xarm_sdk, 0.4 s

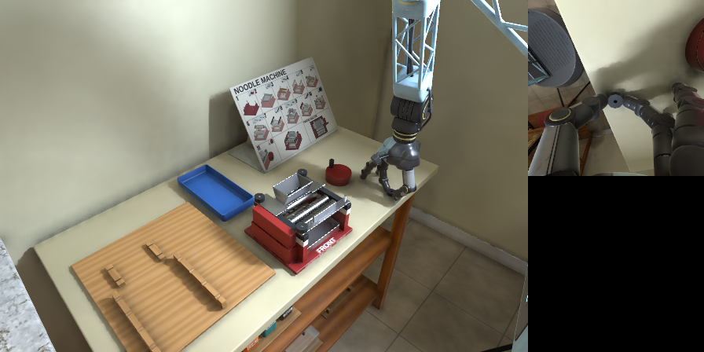R 483 -314 23, 0 0 -100, 87 -50 -1, 23, tips 0 -26 175, 30 99 174, 0 21 176, -30 98 175. Base. Camera 274 587 697, 50 -64 -59, -80 -60 -3
arm.set_servo_cartesian([482.9, -314.3, 22.8, -179.7, -0.1, 60.2])
arm.set_gripper_position(130)
arm.move_thumb(0.0, -25.6, 174.7)
arm.move_index(30.3, 99.3, 174.4)
arm.move_middle(0.0, 21.0, 176.4)
arm.move_ring(-30.3, 97.8, 175.1)
base.move(0.0, 0.0, 0.0)

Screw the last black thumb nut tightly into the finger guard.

arm.set_servo_cartesian([483.2, -312.6, 27.3, -179.7, -0.1, 60.2])
arm.set_gripper_position(48)
arm.move_thumb(0.0, -19.2, 172.8)
arm.move_index(30.3, 95.7, 176.2)
arm.move_middle(0.0, 11.5, 173.3)
arm.move_ring(-30.3, 94.6, 176.5)
